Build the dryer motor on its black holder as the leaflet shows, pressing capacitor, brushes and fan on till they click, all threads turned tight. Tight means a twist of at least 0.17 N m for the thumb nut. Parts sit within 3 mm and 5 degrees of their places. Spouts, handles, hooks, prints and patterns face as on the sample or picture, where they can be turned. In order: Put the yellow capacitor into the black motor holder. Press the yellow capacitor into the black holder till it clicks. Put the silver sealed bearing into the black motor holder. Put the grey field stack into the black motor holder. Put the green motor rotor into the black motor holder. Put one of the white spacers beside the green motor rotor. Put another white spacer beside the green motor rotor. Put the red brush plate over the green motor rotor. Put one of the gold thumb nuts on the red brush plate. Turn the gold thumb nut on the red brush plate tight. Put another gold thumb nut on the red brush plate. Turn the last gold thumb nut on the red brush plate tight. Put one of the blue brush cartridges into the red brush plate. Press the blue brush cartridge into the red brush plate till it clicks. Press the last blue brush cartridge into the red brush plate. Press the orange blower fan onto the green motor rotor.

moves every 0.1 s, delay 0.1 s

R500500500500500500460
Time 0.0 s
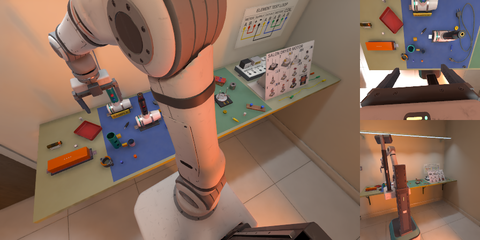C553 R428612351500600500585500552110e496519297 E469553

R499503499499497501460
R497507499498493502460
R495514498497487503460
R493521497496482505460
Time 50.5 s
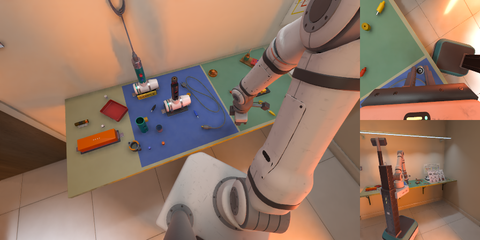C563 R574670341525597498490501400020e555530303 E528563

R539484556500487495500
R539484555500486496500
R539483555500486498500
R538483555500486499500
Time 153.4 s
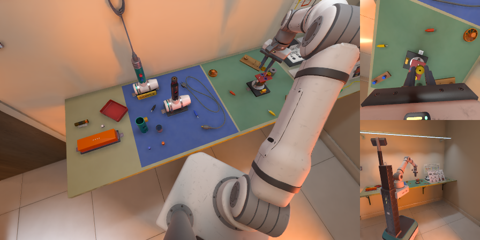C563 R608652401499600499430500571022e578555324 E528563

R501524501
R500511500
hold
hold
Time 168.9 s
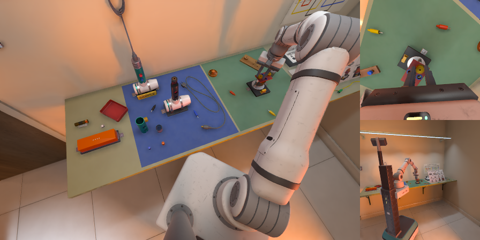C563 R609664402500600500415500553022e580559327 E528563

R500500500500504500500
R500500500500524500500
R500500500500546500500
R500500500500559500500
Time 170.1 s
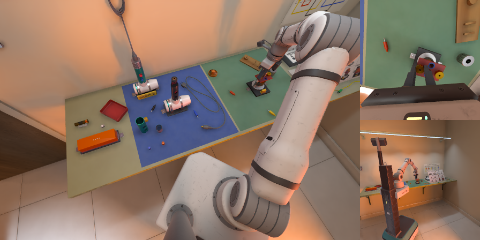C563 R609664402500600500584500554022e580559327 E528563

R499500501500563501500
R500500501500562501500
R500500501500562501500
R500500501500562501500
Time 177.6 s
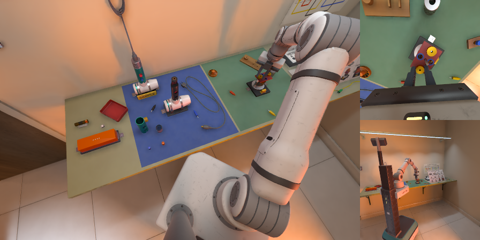C563 R609664402500600500582501443026e580559327 E528563

hold
hold
R500489499
R501477499
R508465495501498500500
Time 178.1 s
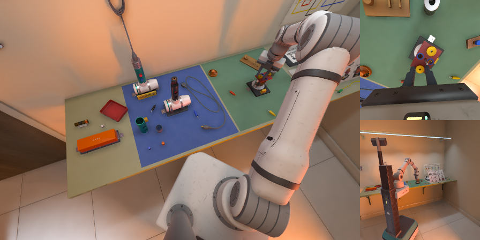C563 R609660401500600500582501443026e579557325 E528563

R519463490501496499511
R537480482502493498500
R552502476502492498500
R561519474502491499500
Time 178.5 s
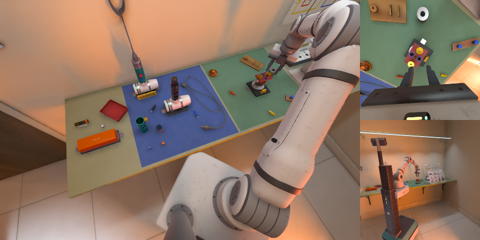C563 R622652396501600503587500450037e584552320 E528563

R563523476501492500500
R563522477500492500500
R562520477498492500500
R553522480498493500500
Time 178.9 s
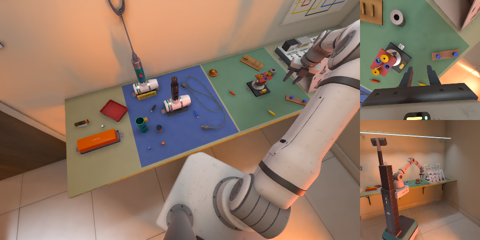C563 R647661386501600503592501460037e598560317 E528563

R540525485498494500500
R522524491498496500500
R509519496
R501510499
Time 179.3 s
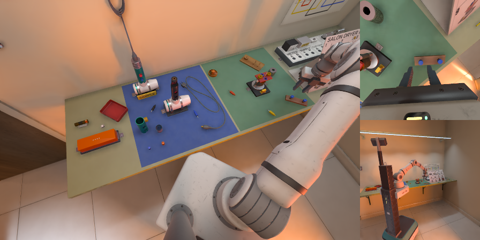C563 R658670382500600500594500466037e606569318 E528563

R500504500
hold
hold
hold
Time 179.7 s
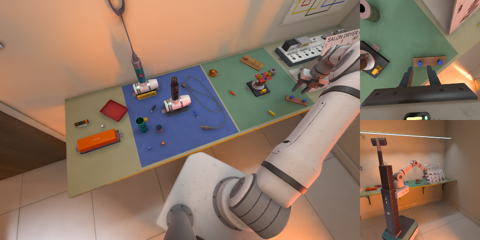C563 R658671382500600500594500466037e606570318 E528563

R500506500
R500514501
R500522501
R500524501
R500520500
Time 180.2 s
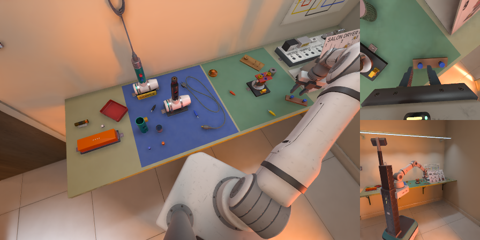C563 R658677382500600500594500466037e607574320 E528563

R500514500
R500506500
hold
hold
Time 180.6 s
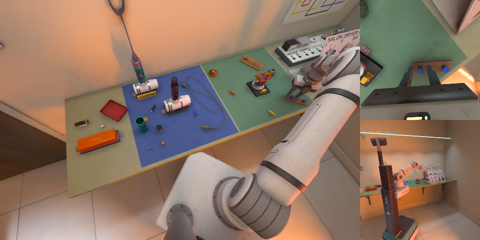C563 R658682382500600500594500466037e608576320 E528563

R500499500501500500463
hold
hold
hold
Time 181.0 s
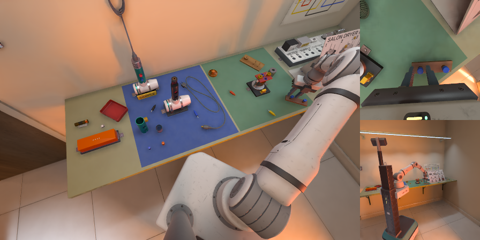C563 R659682383500600501594500466022e608576320 E528563

hold
hold
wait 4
R500489500500499500500
R498477501500498500500
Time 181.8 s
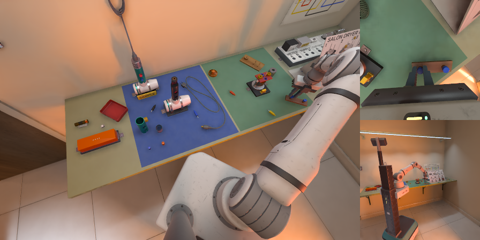C563 R658682382500600501594500466015e608575320 E528563

R489462508501493500500
R478456517502487499500
R465455528503481499500
R455459534503478500500
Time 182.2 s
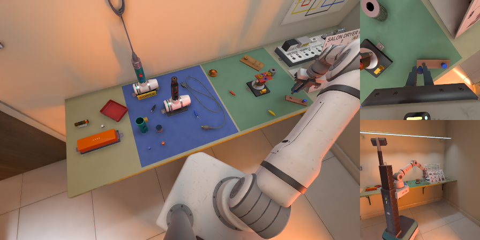C563 R653667387501600503598500478015e601566319 E528563

R449463536502478500500
R446466536501478500500
R442472534499478500500
R441481530497477500500
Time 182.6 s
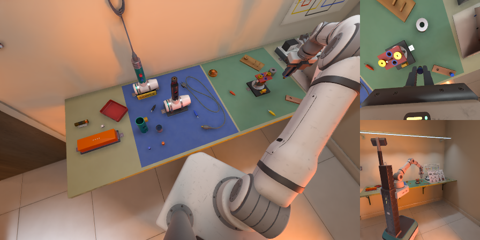C563 R632653401500600505600500509015e589560323 E528563

R450502522497480500500
R463521513497484500500
R481529505498491500500
R493523502500496500500
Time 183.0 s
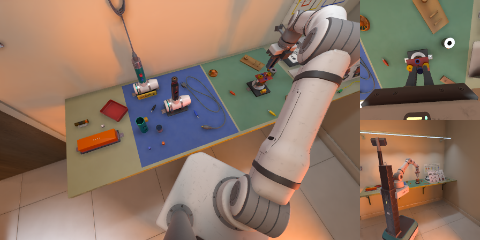C563 R614655409500600501594500534015e581563329 E528563

R500512500
hold
hold
R500500500
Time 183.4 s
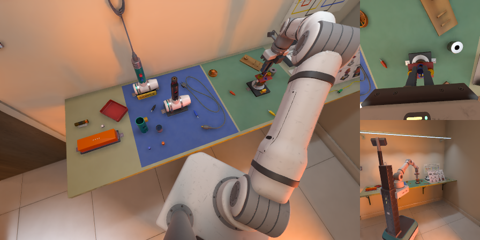C563 R613660409500600501594500535015e582564329 E528563

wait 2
R500501500
R501503500
R501505500
R500506500
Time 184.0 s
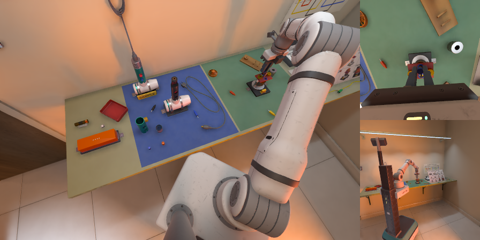C563 R614661409500600501594500535015e582565330 E528563

R500506499
R500506499
R500506500
R500508500
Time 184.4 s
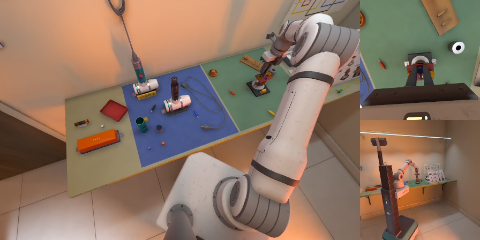C563 R614662409500600502594500535015e582565330 E528563

R500510500
R500512500
R499512500
R499512500
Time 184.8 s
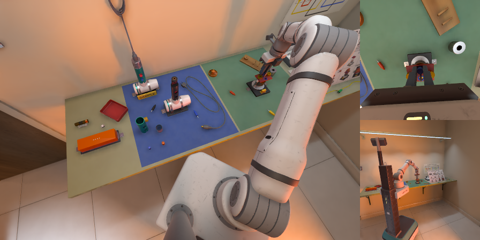C563 R614664409500600501594500535015e583566331 E528563

R499514500
R499516500
R499519500
R499521500
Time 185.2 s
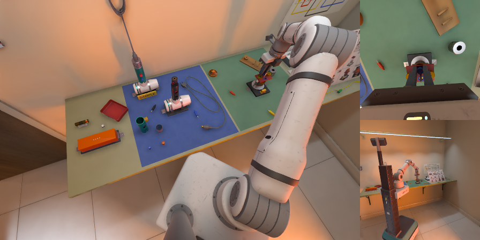C562 R614664410500600502594499535015e583567332 E528563

R500501501
R500501501
hold
hold
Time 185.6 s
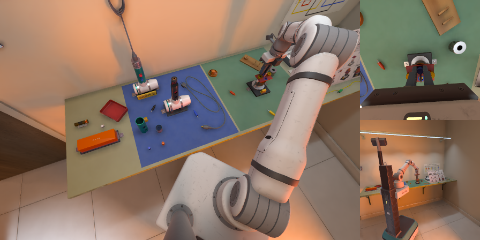C563 R614664409500600501594500535015e582566331 E528563

hold
hold
R499501500500500500500
R499500500500500500510
R499500500500500500506
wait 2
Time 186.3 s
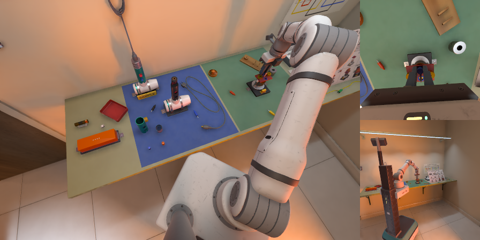C563 R614664409500600501594500535020e582566330 E528563

R500499500
R500495500
R500491500
hold
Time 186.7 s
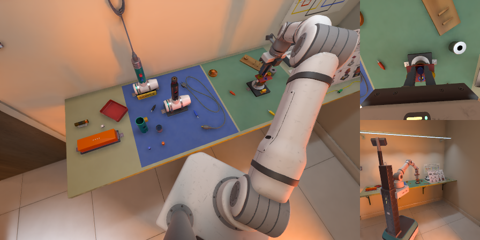C563 R614663409500600501594500535021e582565330 E528563

hold
hold
R501501499500500500479
hold
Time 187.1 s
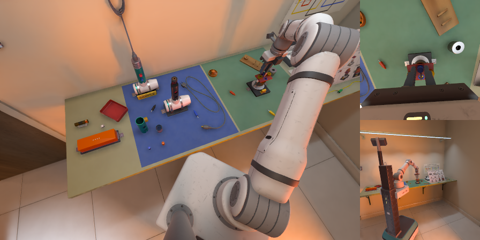C563 R614662409500600501594500535021e582565330 E528563

hold
hold
R499500500
hold
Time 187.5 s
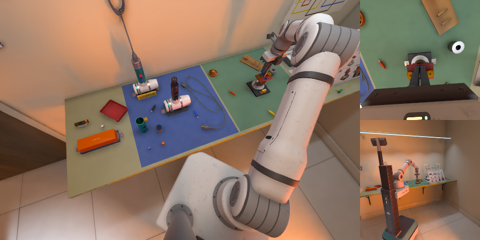C563 R614662409500600501594500535000e582565330 E528563

hold
hold
R500501500
R500503500
R500505500
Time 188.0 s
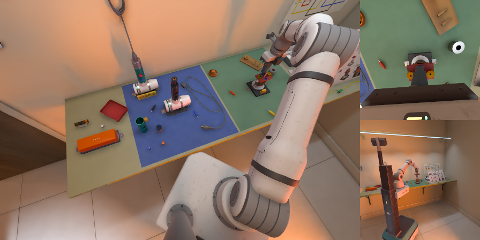C563 R614662409500600501594500535000e582565330 E528563

R500507500
R500509500
R500512500
R500514500
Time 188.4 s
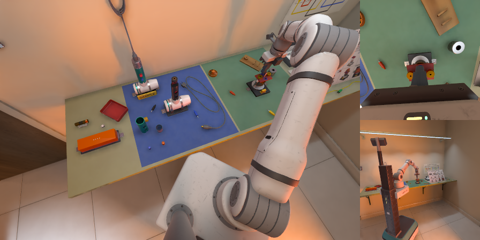C563 R614663409500600502594499535000e582566331 E528563

R500517500
R500519500
R500521500
R500523500
R501502502
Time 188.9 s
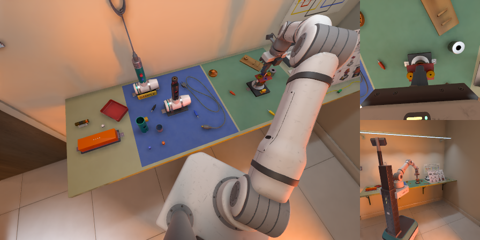C562 R614663410500600502594499535000e583566332 E528563

R501499501
hold
R501498501
hold
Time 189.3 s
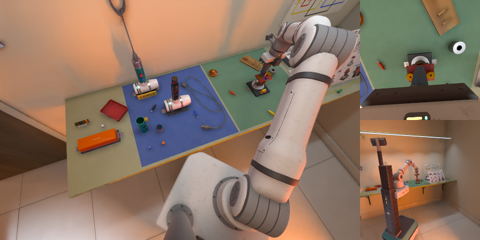C562 R614664410500600501594499535000e583566331 E528563

hold
R499490498
R502478497501502500537
R513470492502507500500
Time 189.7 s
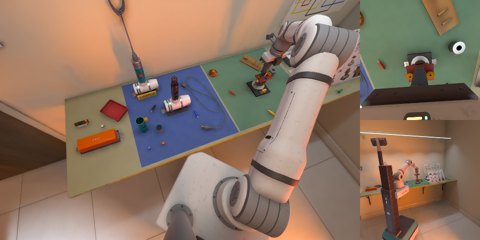C563 R614661409500600501594500535000e582564329 E528563

R527470484503513501500
R543484476505518501500
R553501470506520501500
R557514466505521501500
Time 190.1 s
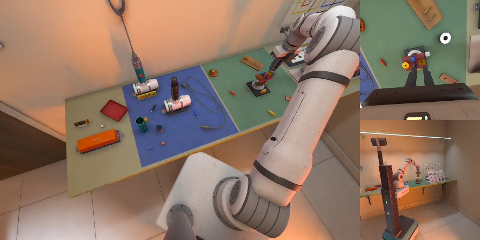C563 R626653402499600506599500517026e589557322 E528563

R559516466503521501500
R558516465500521500500
R559514465498521500500
R558511464496522500500
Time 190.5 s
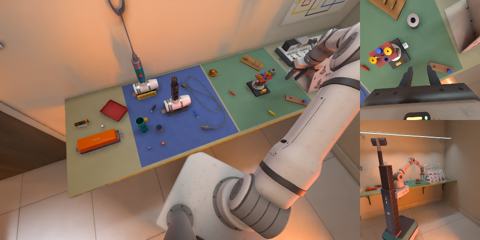C563 R649659389501600510599500488037e601560316 E528563

R557510464494522501500
R547516470494519501500
R533524478495515502500
R517526488497510501500
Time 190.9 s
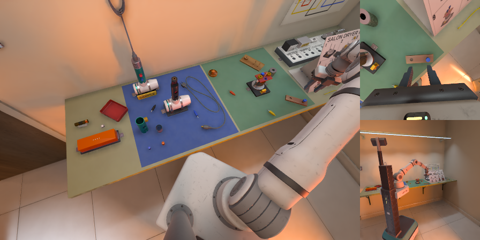C563 R670664376501600502592500460037e612570313 E528563

R507520495499505500500
R501511499
hold
R500500500500500500500
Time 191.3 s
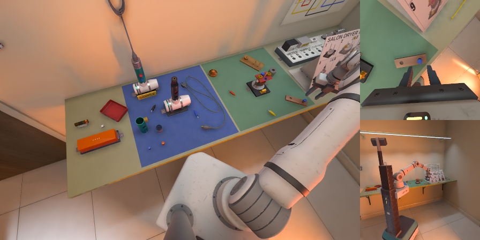C563 R673671374500600501589500454037e614574314 E528563

hold
hold
R500507501
R500515501
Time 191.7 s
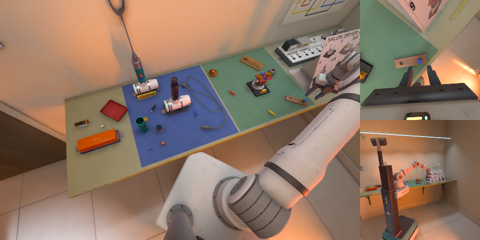C563 R673671374500600501589500454037e614574314 E528563

R500522501
R500523501
R500519501
R500514501
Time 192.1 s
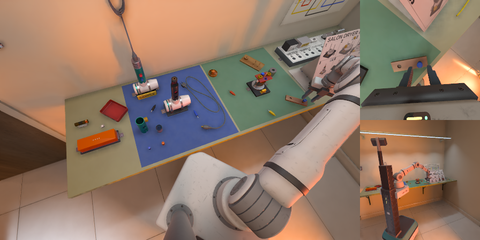C563 R674680374500600501589500454037e615579315 E528563

R500507500
hold
hold
R500499500500500500463
